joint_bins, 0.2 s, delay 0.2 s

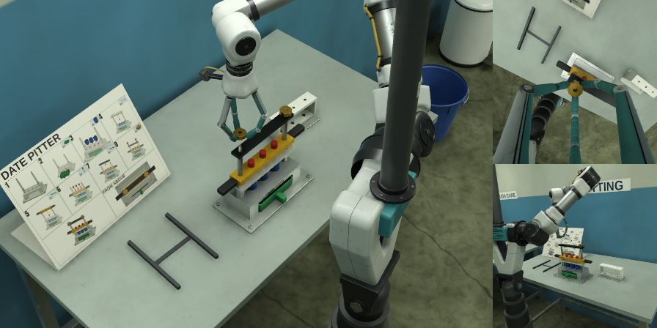R joints -31 141 50 113 -53 77 -24, 420 -123 293, 0 0 -100, -21 -98 0, 27, tips 0 -19 199, 18 11 199, -17 10 199. Torso joints 299. Base. Camera -212 915 1503, 35 -58 -74, -86 -51 0

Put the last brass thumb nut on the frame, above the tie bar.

122 127 131 130 123 126 132 18 128 128 128 128 128 128 128 128 128 128 128 128 128
